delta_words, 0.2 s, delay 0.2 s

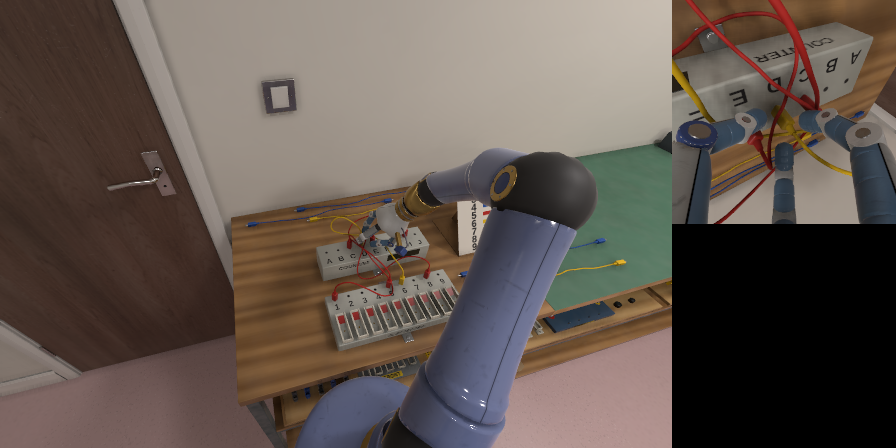R 86 606 576, -52 83 21, -77 -56 29, 30, tips 0 -26 148, 20 12 147, -18 11 147. Base. Head -15 44. Camera 1508, 0 69 72, 100 0 0

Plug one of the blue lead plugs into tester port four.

R right 11 up 24 near 3 tipaway 0 open 2t500501499i502501500m497502500 B500500500
